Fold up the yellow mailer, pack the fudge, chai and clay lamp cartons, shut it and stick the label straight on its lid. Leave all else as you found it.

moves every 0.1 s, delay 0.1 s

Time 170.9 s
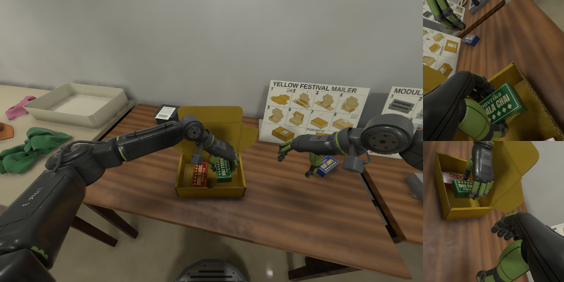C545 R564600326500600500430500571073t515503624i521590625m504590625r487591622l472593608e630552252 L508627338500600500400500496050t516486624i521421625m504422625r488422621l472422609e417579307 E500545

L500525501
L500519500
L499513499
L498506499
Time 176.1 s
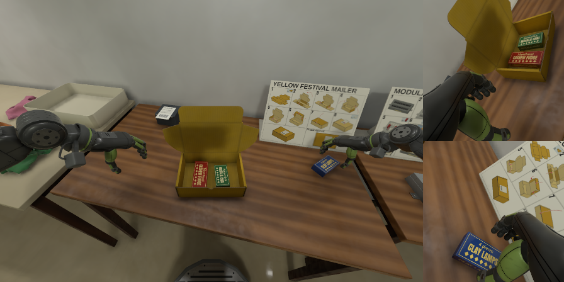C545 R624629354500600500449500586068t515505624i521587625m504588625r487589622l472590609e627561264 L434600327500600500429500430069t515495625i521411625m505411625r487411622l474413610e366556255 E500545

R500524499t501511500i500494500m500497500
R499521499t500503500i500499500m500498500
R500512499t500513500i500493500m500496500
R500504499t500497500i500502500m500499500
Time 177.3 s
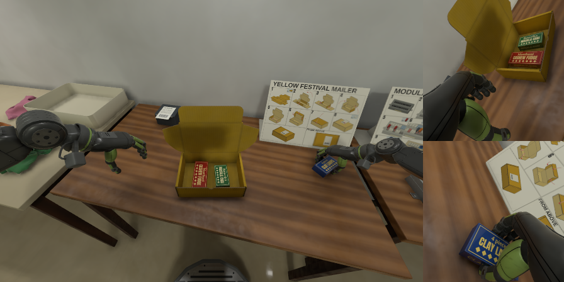C545 R624640354500600500449500586055t515511625i521579625m504581626r487580622l473583609e625565266 L434600327500600500429500430069t515495625i521411625m505411625r487411622l474413610e366556255 E500545

Rt500514498i500497499m500496499r500499500
Rt500516498i500494499m500496499r500497499
Ri500493499
Rt499514498i500490499m500495499
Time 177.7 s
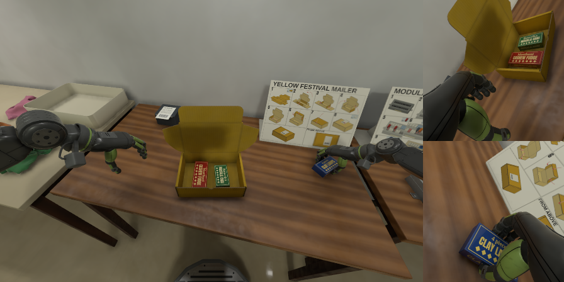C545 R624640354500600500449500586051t516513624i521579625m504579625r487579622l472578609e625565266 L434600327500600500429500430069t515495625i521411625m505411625r487411622l474413610e366556255 E500545

Rl500498500
Ri500491499
Rt499515498i500492499r501497500
R499494499
R499489499
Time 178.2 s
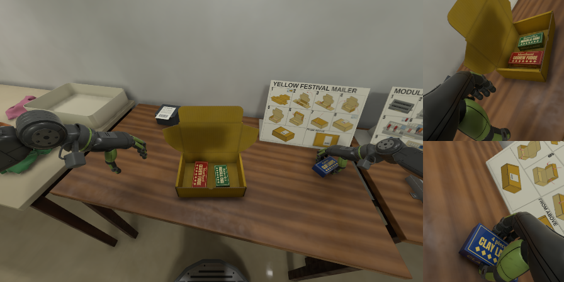C545 R624640354500600500449500586051t516512624i521578625m504578625r487578622l472577609e625564266 L434600327500600500429500430069t515495625i521411625m505411625r487411622l474413610e366556255 E500545

R500481499
R500473499
R500462500
R499458499e504485492
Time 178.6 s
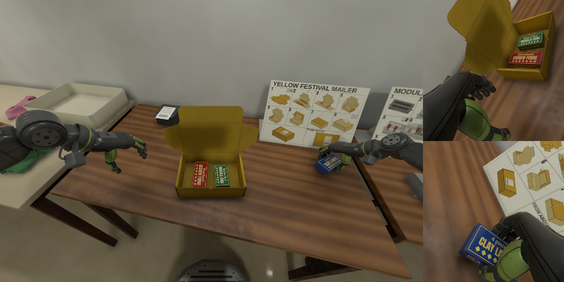C545 R624631354500600500449500586051t516512624i521578625m504578625r488578622l472577609e627561263 L434600327500600500429500430069t515495625i521411625m505411625r487411622l474413610e366556255 E500545

R499471499e502488495
hold
hold
hold
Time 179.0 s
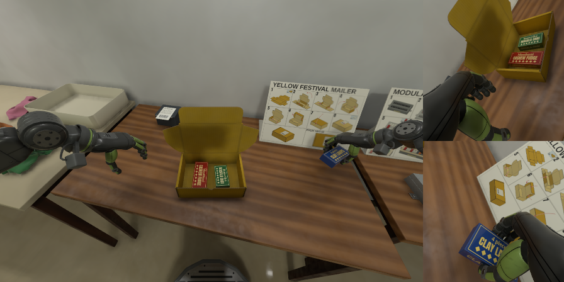C545 R624623354500600500449500586051t516512624i521578625m504578625r488578622l472577609e627559262 L434601327500600500429500430069t515495625i521411625m505411625r487411622l474413610e366557255 E500545

hold
hold
B496500500
B483501501
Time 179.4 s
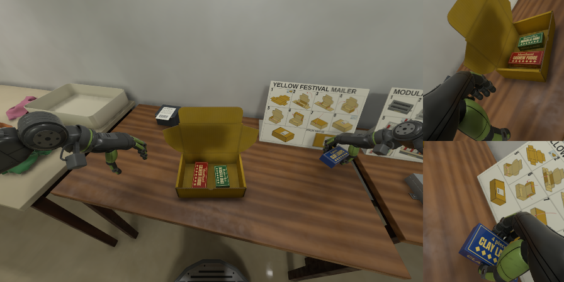C545 R624623354500600500449500586051t516512624i521578625m504578625r488578622l472577609e627559262 L434601327500600500429500430069t515495625i521411625m505411625r487411622l474413610e366556255 E500545

B468501501
B459501501
B461501501
Rt498515498l501499500 B472501501
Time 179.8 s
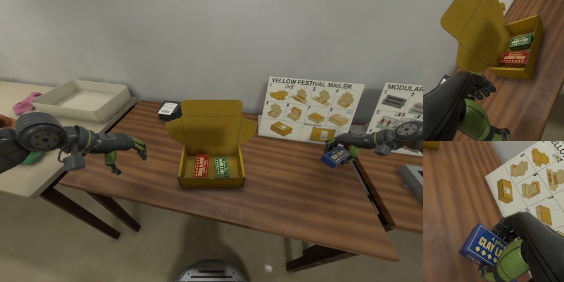C545 R625622353500600501450499586051t516512624i521578625m504578625r488578622l472577609e628558262 L434600327500600501429501430069t515495625i521411625m505411625r487411622l474413610e366556255 E500545

B488501500
R499504509499500500500
hold
hold
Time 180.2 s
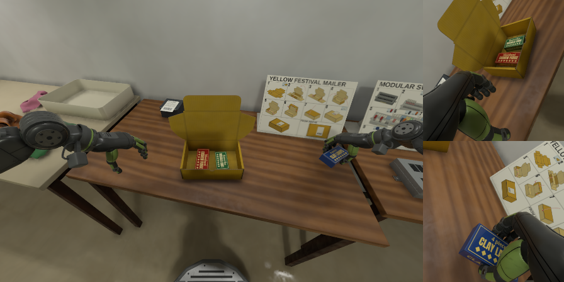C545 R624623354500600500450500586051t516512624i521578625m504578625r488578622l473578609e627559262 L434601328500600500429500430069t515495625i521411625m505411625r487411622l474413610e366557255 E500545

hold
hold
hold
hold
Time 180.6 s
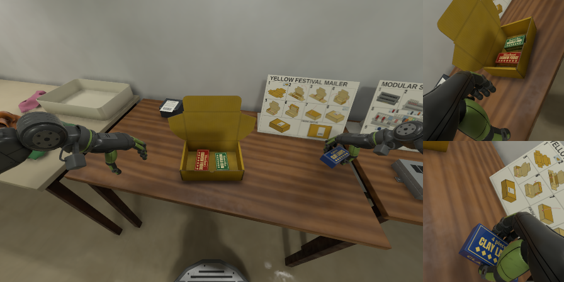C545 R625622354500600500450500586051t516512624i521578625m504578625r488578622l473578609e627559263 L434601327500600500429500430069t515495625i521411625m505411625r487411622l474413610e366556256 E500545

hold
hold
R474496500500505500500
R448493500500509500500
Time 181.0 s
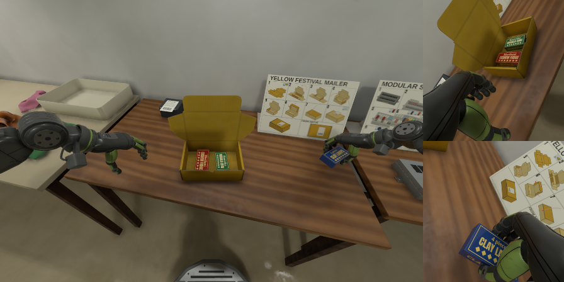C545 R620623354500600500452500588051t515512624i521578625m504578625r488578622l473578609e627558261 L433601327500600500429500430069t515495625i521411625m505411625r487411622l474413610e366557255 E500545

R436491501500511500500
R436491502500511500500
R437493502500511500500
R438493502500511501500
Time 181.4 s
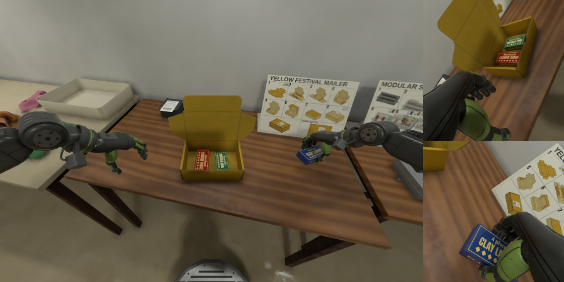C545 R593620355500600500467500594051t515512624i521578625m504578625r488578622l473578609e627557263 L434601327500600500429500430069t515495625i521411625m505411625r487411622l474413610e366557255 E500545

R438493502500511501500e490500525
R439493502500511500500e486500531
R439492502501512500500e482501535
R439493502500512501500
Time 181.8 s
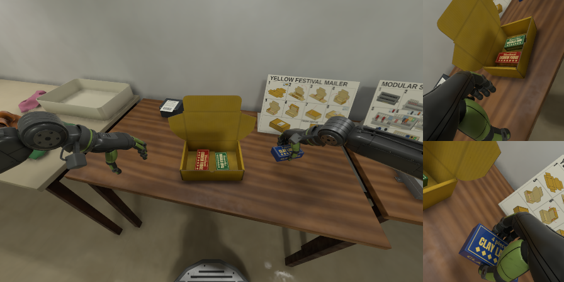C545 R567617357500600500483500598051t515512624i521578625m504578625r488578622l473578609e622557276 L434601327500600500429500430069t515495625i521411625m505411625r487411622l474413610e366557255 E500545

R439493502500511501500
R439494502500511500500
R439493501500511500500e459502544
R439493501500511501500e452501543
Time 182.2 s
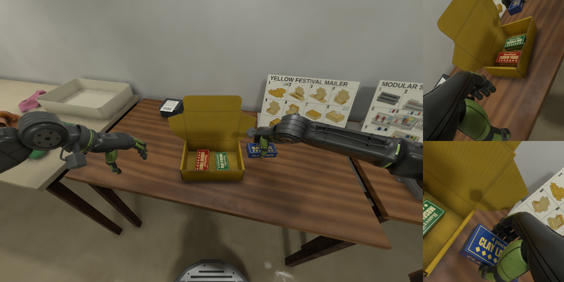C545 R540615358500600500499500600051t515512624i521578625m504578625r488578622l473578609e607559294 L434601327500600500429500430069t515495625i521411625m505411625r487411622l474413610e366556255 E500545

R440493502500511500500e448503539
R439493502500511500500e442502536
R439493501500511500500e438501531
R442496501500511500500e439502524
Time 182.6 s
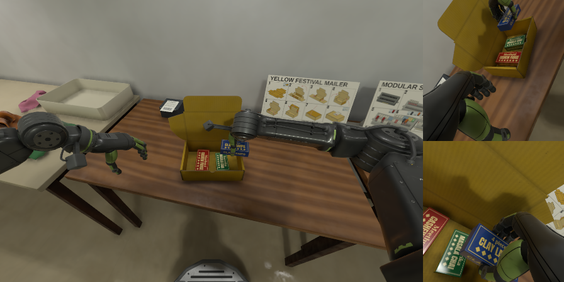C545 R513613359501600500516500599051t515512624i521578625m504578625r488578622l473578609e583560310 L434601327500600500429500430069t515495625i521411625m505411625r487411622l474413610e366556255 E500545

R452505503500509501500e446505516
R466516504500506501500
R484525503500503500500
R496528503
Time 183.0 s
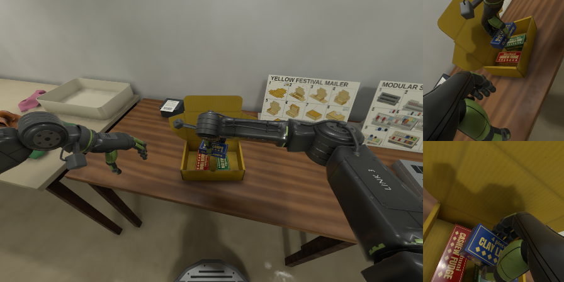C545 R498619361500600500526500597051t515512624i521578625m504578625r488578622l473578609e566564314 L434601327500600500429500430069t515495625i521411625m505411625r487411622l474413610e367556255 E500545

R501528502
R501524500
R501518499
R501512499e499504499
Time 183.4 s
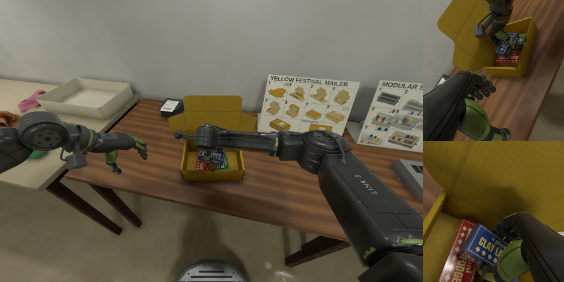C545 R498630361500600500526500597051t515512624i521578625m504578625r488578622l473578609e564570313 L434601327500600500429500430069t515495625i521411625m505411625r487411622l474413610e366556255 E500545

R501505499
Rt500516498m501497500r499497499l500499500
R501498500
hold
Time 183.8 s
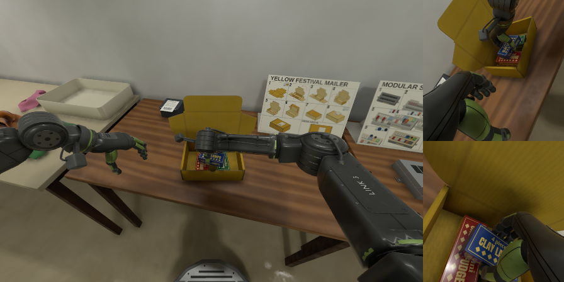C545 R498632361500600500526500597051t516512624i521578625m504578625r487578621l473577609e564571313 L434601327500600500429500430069t515495625i521411625m505411625r487411622l474413610e367556255 E500545

Rt500512499i500494500r500498500
Rt500504500i500498500m500499500r500499500
Rt500499500i500501500m500501500r500501500l500501500
Rt500497500i500503500m500503500r500503500l500503500
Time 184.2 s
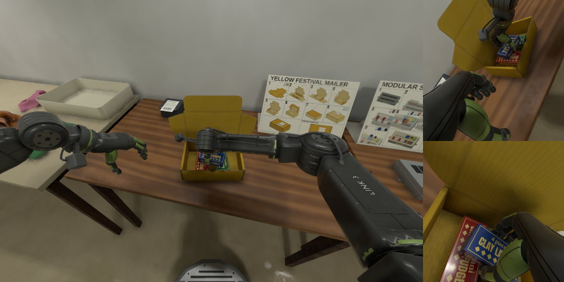C545 R498632362500600500526500597052t516511624i521579625m505579625r487578622l473577609e564571313 L434601327500600500429500430069t515495625i521411625m505411625r487411622l474413610e367556255 E500545

R501499499t499495500i500505500m500506500r500506500l500506500
Rt499493500i500510500m500509500r501510500l501510500
Rt499495500i500507500
Rt500498500l500504500
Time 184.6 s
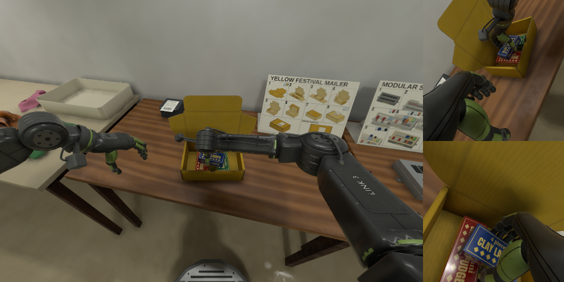C545 R498632362500600500526500597068t515505624i521588625m504587625r487588622l473588609e564571313 L434601327500600500429500430069t515495625i521411625m505411625r487411622l474413610e367556255 E500545

hold
Rt500501500
R501498499
R501493499
R501486499
R501475499
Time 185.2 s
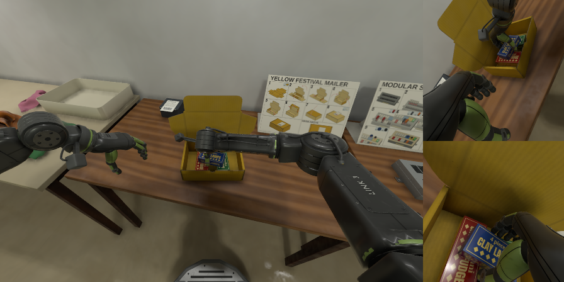C545 R498630362500600500526500597068t515505624i521588625m504589625r487589622l473588609e564569313 L434601327500600500429500430069t515495625i521411625m505411625r487411622l474413610e367556255 E500545

R501465499
R501456499e501476504
R501455499e502476503
R501471499e499485502
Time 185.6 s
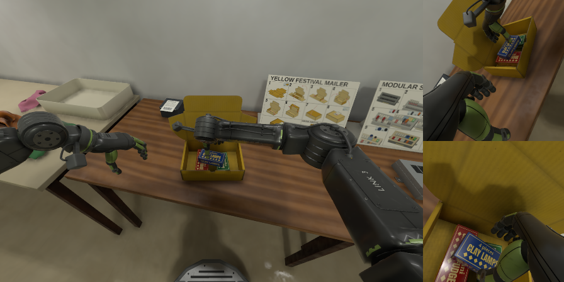C545 R498617362500600500526500597068t515505624i521588625m504589625r487589622l473588609e565563314 L434601327500600500429500430069t515495625i521411625m505411625r487411622l474413610e367556255 E500545

R501490498
hold
hold
hold
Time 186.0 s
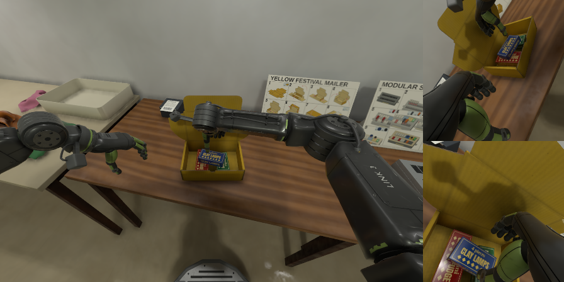C545 R498610361500600500526500597068t515505624i521588625m504589625r487589622l473588609e566559315 L434601327500600500429500430069t515495625i521411625m505411625r487411622l474413610e367556255 E500545

hold
R502500499
hold
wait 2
R502471497504496500500t500512500i500488500m500488500r500488500l500488500
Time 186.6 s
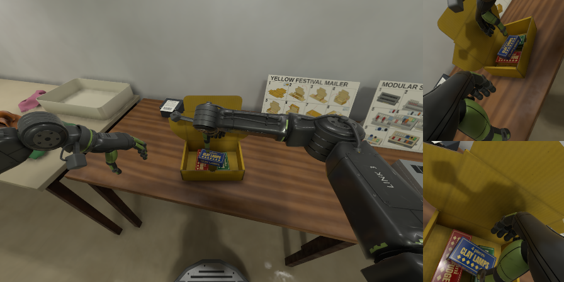C545 R498610361500600500526500597068t515505624i521588625m504589625r487589622l473588609e566559315 L434601327500600500429500430069t515495625i521411625m505411625r487411622l474413610e367556255 E500545

R504443494509492499500
R505432492511490499500t500511500i500488500m500488500r500488500l500490500e513465498
R504434494510490499500t500510500i500493500m500489500r500490500e512463496
R504436505509491499500t500508500i500495500m500495500r500495500l500496500
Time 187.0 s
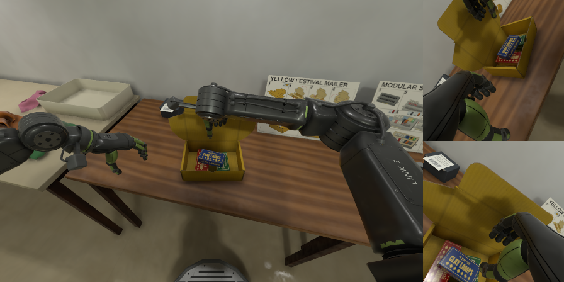C545 R499584360500599514513486598041t515518625i521574625m504574626r488575622l473576609e572546314 L434601327500600500429500430069t515495625i521411625m505411625r487411622l474413610e366557255 E500545

R504442518508491498500t500503500i500495500m500495500r500495500l500496500
R503452536507493499500i500499500m499499500
R503469546505495500500t500509498i500495499m500496499
R502493537504497500500t500501500i500499500m500499500
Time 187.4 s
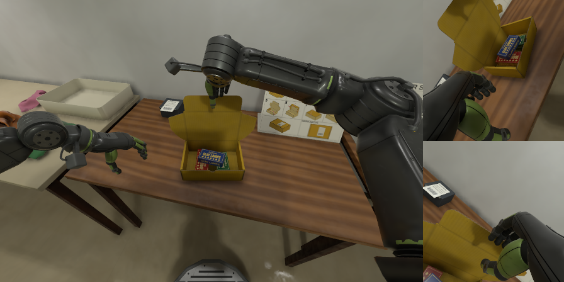C545 R500563374500597524502476597032t515523624i521570625m504570625r488570622l473572609e571538313 L434601327500600500429500430069t515495625i521411625m505411625r487411622l474413610e367556255 E500545

R502514520t500510498i500494499m500497499e498509502
R501527506501499500500t500497500i500501500m500501500e503512501
R501526501t500498500
R501516498
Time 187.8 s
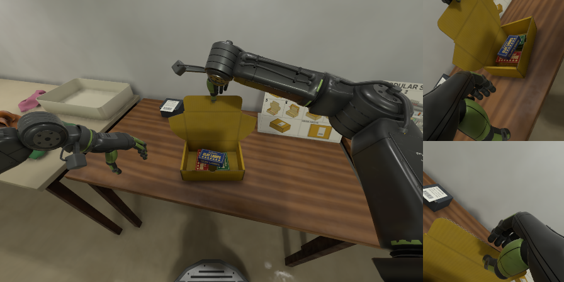C545 R500572380500597525500475597027t515526624i521568625m504569625r488570622l473572609e571542313 L434601327500600500429500430069t515495625i521411625m505411625r487411622l474413610e366556255 E500545

hold
R501500499
hold
Rt500503500i500496500m500496500r500495500l500495500
hold
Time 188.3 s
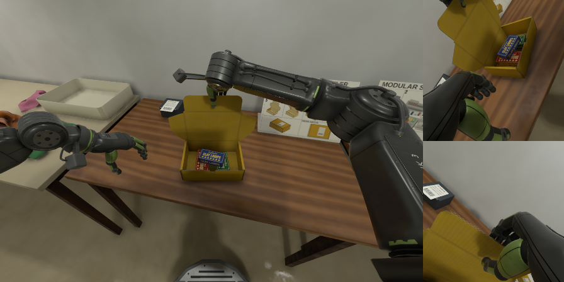C545 R500574380500597526500474597030t515525624i521569625m504569625r488570622l473572609e571543313 L434601327500600500429500430069t515495625i521411625m505411625r487411622l474413610e367556255 E500545

Rm500495500r500495500l500495500
Rt500503500i500496500m500495500r500495500l500495500
Rm500495500r500495500l500494500
Rt500503500i500496500m500495500r500495500l500494500
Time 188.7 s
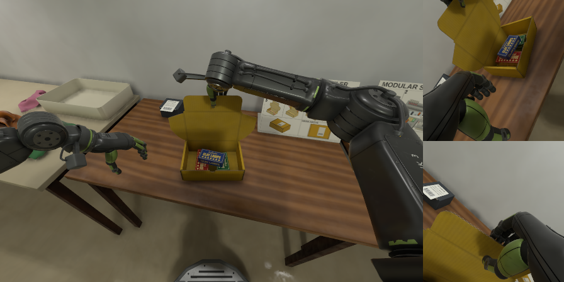C545 R500574380500597526500474597022t515528624i521565625m504564625r488564622l473566610e571543313 L434601327500600500429500430069t515495625i521411625m505411625r487411622l474413610e366556255 E500545

Rt500503500i500496500m500495500r500495500l500494500
Rt500503500i500496500m500495500r500495500l500494500
Rt500503500i500496500m500495500r500495500l500494500
Rt499503500i500496500m500495500r500494500l500495500
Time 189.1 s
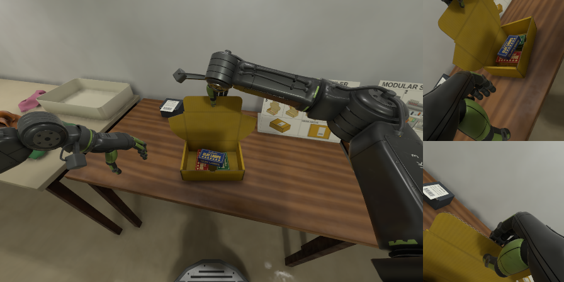C545 R500574380500597526500474597012t516532624i521559625m504557625r488556622l472557610e571543313 L434601327500600500429500430069t515495625i521411625m505411625r487411622l474413610e366556255 E500545

Rt499504500i500496500m500495500r500495500
Rt500504500i500496500m500496500
Rt500504500i500496500
Rt500499500i500495500
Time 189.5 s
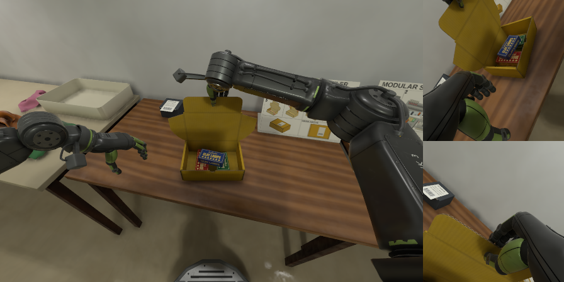C545 R500574380500597526500474597003t515535624i521555625m504551625r487552622l472554610e571543313 L434601327500600500429500430069t515495625i521411625m505411625r487411622l474413610e366556255 E500545

Rt501508498i499497499m500498499r500498499l501498499
Rt503524490i499490495m500493496r501496498l501497499
Rt505538480i498483490m501490494r501494497
Rt506540477i499482490m501488494r501494497l501497499
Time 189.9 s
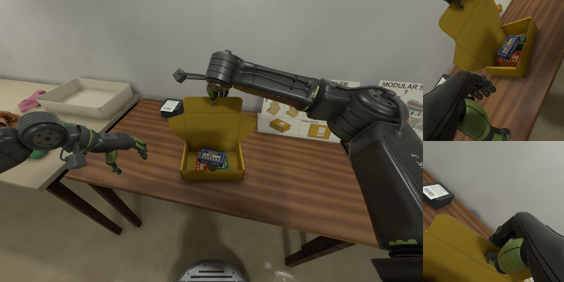C545 R500574380500597525500475597000t515537624i521550624m504550625r488551622l472553609e571543313 L434601327500600500429500430069t515495625i521411625m505411625r487411622l474413610e366556255 E500545

Ri498482490m501488493
hold
Rr501493497l501497499
Rr501494497
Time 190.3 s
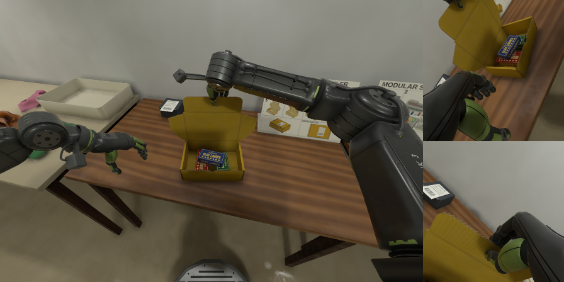C545 R500574380500597525499475597000t515538623i521550624m503550625r487551622l472553609e571543313 L434601327500600500429500430069t515495625i521411625m505411625r487411622l474413610e366556255 E500545

hold
hold
R501498498502501500500
R501499494509501500500
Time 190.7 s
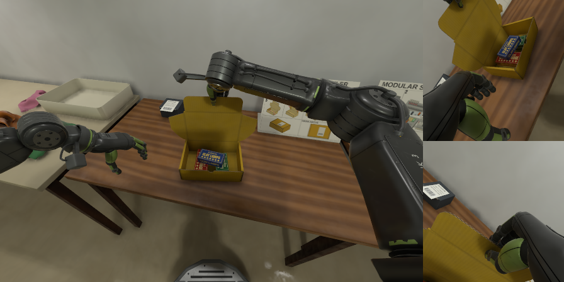C545 R500574380500597526500474597000t515538623i521550624m502550625r487550621l472552609e572543313 L434601327500600500429500430069t515495625i521411625m505411625r487411622l474413610e366556255 E500545

R502500489517501500500
R502501486520501501500
R501503487521501501500
R501505487521501500500e505510499
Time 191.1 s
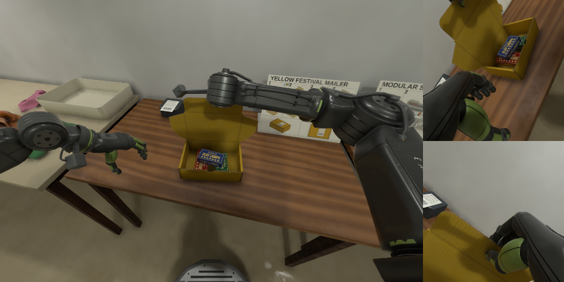C545 R500574376500588548500452588000t515539623i521551624m502550625r487550621l472552609e576547312 L434601327500600500429500430069t515495625i521411625m505411625r487411622l474413610e366556255 E500545

R501507486521501500500 Le500501500
R501510487520501501500
R502512488520501501500t505537479m503487493l501496499
R502516489521501501500
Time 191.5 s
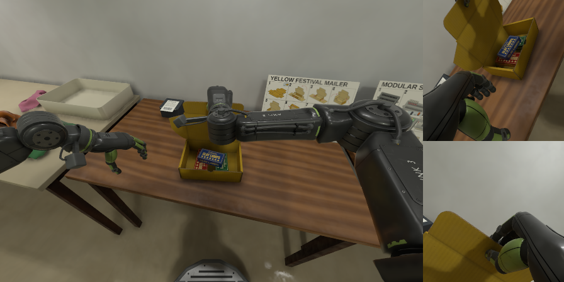C545 R500576372500568573499427568000t515539623i521552624m502550625r487551621l472554610e577552313 L434601327500600500429500430069t515495625i521411625m505411625r487411622l474413610e367557256 E500545

R502519491521502501500
R502522492520502500500i498479489m500487492l501494498
R502524494519501500500
R503525497519501501500e487525500
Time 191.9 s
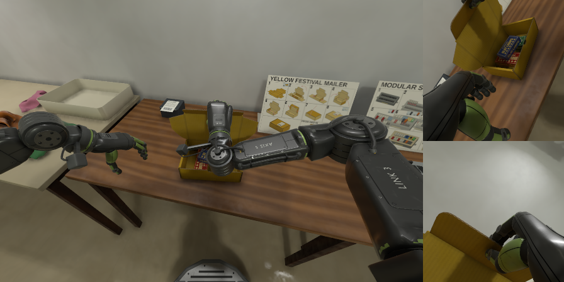C545 R500580368500542591499409542000t515540623i521552624m504551625r487551621l472552610e574562313 L434601328500600500429500430069t515495625i521411625m505411625r487411622l474413610e367557256 E500545

R503527499520501501500e486530498
R503530502519501501500e487540494
R503532505516501501500i498481490m502486492l500499500e490545490
R503524504508501500500e494530492
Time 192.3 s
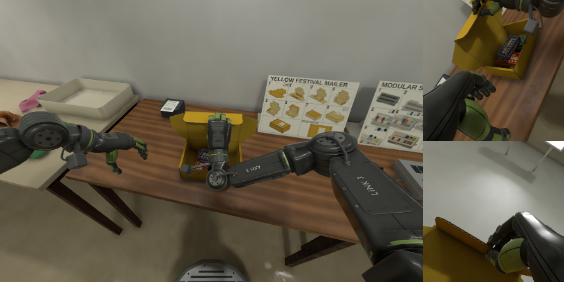C545 R500588368499513599500401513000t515538623i521550624m503552625r487551621l472549608e569576311 L434601327500600500429500430069t515495625i521411625m505411625r487411622l474413610e367557256 E500545

R503516503t506539477m502486493r501494498l501499500e497514496
hold
hold
hold
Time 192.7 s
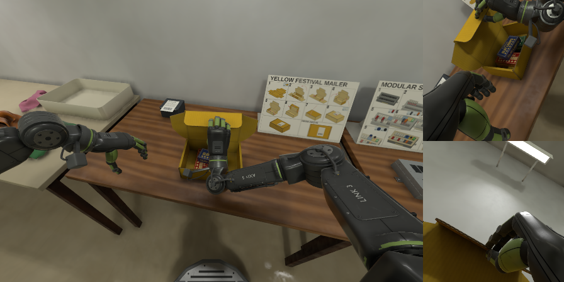C545 R500590368500505600500400505000t514539623i521552625m501555626r486553622l472549609e569579311 L434601328500600500429500430069t515495625i521411625m505411625r487411622l474413610e367557256 E500545

hold
R503508502t505530485i499484492m504487494r502494498 L499501508503503499500t500496500i500505500m499505500r500505500l499501500
R504506502t501511496i500495498m502496498r501498499e504507496 L498503515506506498500l499501500
R503501499t500499500i500501500m499501500r500501500l500501500e507509495 L497504517507507498500t500496500i500505500
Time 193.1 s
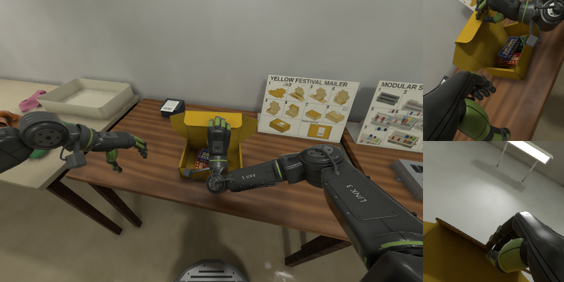C545 R500590368500506600499400506000t515539623i520553625m503555627r487553622l472549609e569580310 L433602331502600505426505433063t515493625i521415625m504415625r487414622l474416611e367557256 E500545

R503496494t500497500i501503500m499504500r499503500l500502500e507506496 L497503516507507499500t500496500m500501500r500502500l499498499
R503491485t500495500i500504500m498505500r499505500l500505500e509509494 L497503515507507498500t500484499i500508500m500504500l499497498
R504487479497501501500t500482500i500516500m498521500r500519499l500525500e513513491 L497502515507508498500t500495500i500503500m500502500l499497498
R511490482488501500500t500473501i500527500m501522499r500529499l503537498e521510489 L497503515507508498500t500502500i500499500m501500500
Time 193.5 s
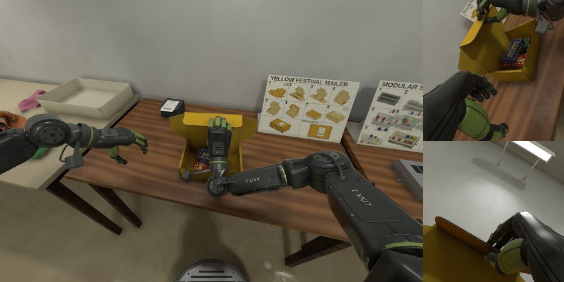C545 R500587362500510599500401510014t515532623i521559625m500563627r486561622l472558610e574583306 L432603338506599514419513443047t515482624i521421625m504418625r487416622l474418611e367559257 E500545

R517492489478500500500t500478501i500524500m502517499r501523499l504536496e526498492 L497502515507507498500m500498500l499496498
R520493492473500500500i500517499m502510498r500511500l502517498e526489495 L497502515507507498500i500497500l499496498
R519494492472500500500i500506500m501505499r501503500l499500501e523485497 L497504515507507498500t500502500l499496498
R519494492471500500500i500501500m502503500l498497501e520483497 L496504516507507498500
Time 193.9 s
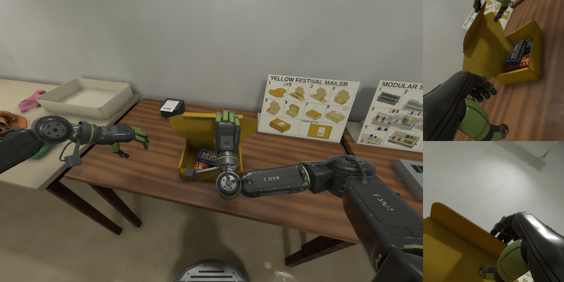C545 R508586358500546589501411546059t514510624i521585625m502583625r487583622l474589608e585580304 L430605346511596524414522453057t515489625i521417625m504417625r487416622l474417611e368561260 E500545

R519495493472499499500l499497501e519481497 L496503515507507498500
R523497494472497499500i500498500m502500500 L497503515507507498500
R528500497473494498500m501499500 L498503515507508499500
R538505502479487497500 L497503515507508499500
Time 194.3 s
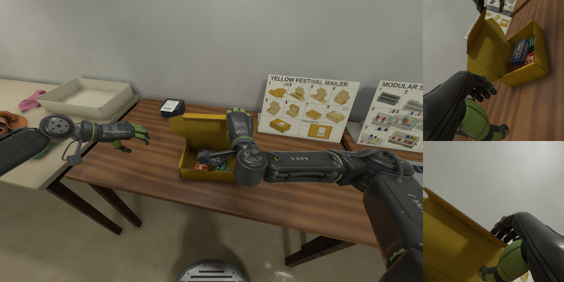C545 R517586355498578562496438578060t514510624i521585625m504584625r487584622l473586609e597572300 L428607353517593532410528466057t515489625i521417625m504416625r487416622l474417611e370565263 E500545

R547510507485479496500 L497503515507507498500
R552513510488475496500i500498501 L498503515507507498500
R551513511490474496500m500498500 L497502515507507498500
R543512510492478497500i500495501e528476463 L497503512506506498500e506505510
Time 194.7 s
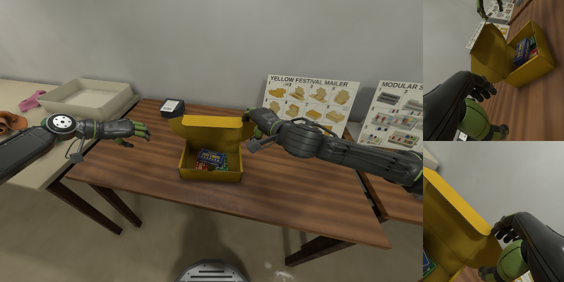C545 R537591358486589543464455582059t514510624i521584626m505584626r487584622l473586609e619562279 L427608361524589539408534479057t515489625i521417625m504416625r487416622l474417611e373570269 E500545

R532507509495484499500i500499500m499500500e515480478 L497503510505504499500e505504508
R526506507496487499500 L497501508504503499500
R524506506496486498500 L498501507503504499500
R522506508498486498500 L499501507504504499500
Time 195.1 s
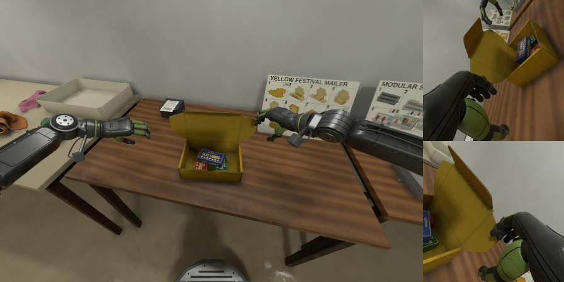C545 R549594361479592532445461574058t514510624i521583626m504583626r487584622l473586609e624555272 L426610365528586543408537487057t515489625i521417625m504416625r487416622l474417611e375572272 E500545

R520507510500486498500 L500501508504504499500
R518508510501485497500 L499502509503504500500
R515509512503482496500e494520509 L499501511504505500500
R511511516508478495500e488529517 L501501515505507499500
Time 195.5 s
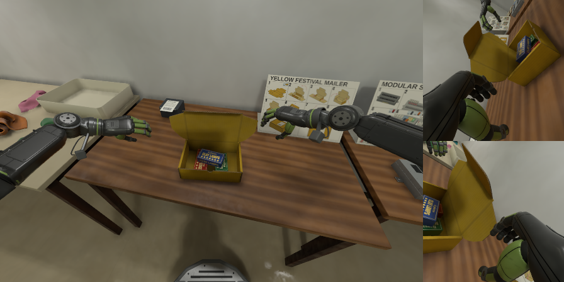C545 R556597366476593529431463562058t514510624i521583626m504583626r487584622l473586609e624555272 L425610369532584545408538494057t515489625i521417625m504416625r487416622l474417611e377574275 E500545

R507514520512476495500e483530522 L504502519505508500500
R505515523514475495500e478525526 L509501521504508501500
R504516523515475495500 L513500520503509502500
R504514523515476494500 L517498520502509503500
